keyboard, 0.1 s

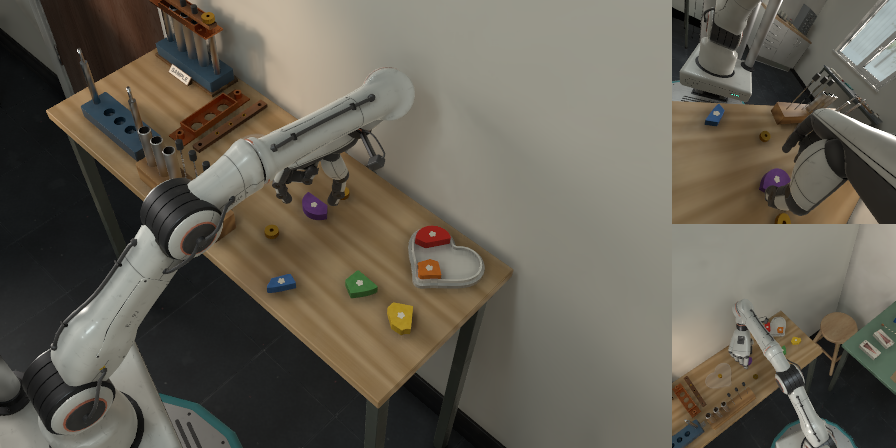R -60 1106 954, -3 100 1, -100 -3 4, 44, tips 21 22 177, 22 112 178, 9 62 106, -14 57 94, -31 56 84. Base. Camera 1968, -1 78 62, 100 1 0

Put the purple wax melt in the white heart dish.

> d2 f3 w4 e1 x1
